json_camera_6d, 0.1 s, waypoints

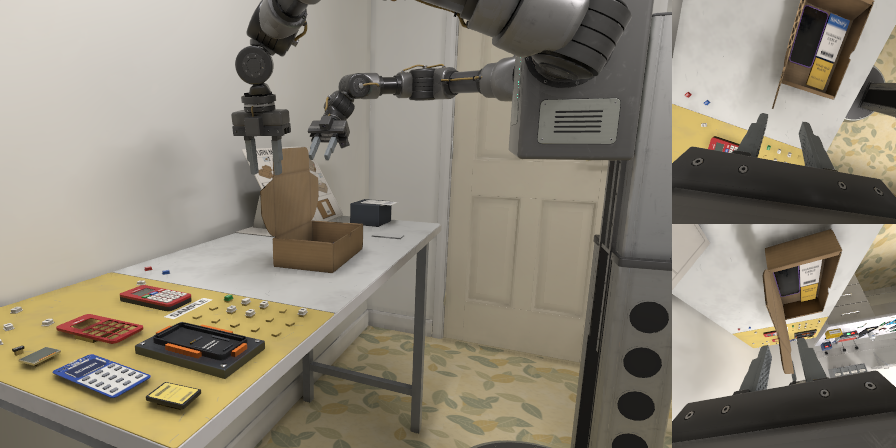R -46 -195 1245, -27 80 -54, 94 8 -34, 37. L -150 -119 947, 5 93 36, 96 5 -27, 44. Base. Camera 308, 0 -98 -20
{"right": {"position": [-0.046, -0.195, 1.245], "rotation": [0.231, 0.601, 0.765, 0.935, 0.079, -0.345], "gripper": 0.037}, "left": {"position": [-0.150, -0.119, 0.947], "rotation": [0.269, -0.356, 0.895, 0.962, 0.053, -0.268], "gripper": 0.044}, "base": [0.000, 0.000, 0.000]}

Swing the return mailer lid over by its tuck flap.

{"right": {"position": [-0.058, -0.195, 1.237], "rotation": [0.216, 0.628, 0.748, 0.935, 0.087, -0.344], "gripper": 0.036}, "left": {"position": [-0.174, -0.123, 0.968], "rotation": [0.350, -0.322, 0.879, 0.936, 0.089, -0.341], "gripper": 0.040}, "base": [0.000, 0.000, 0.001]}
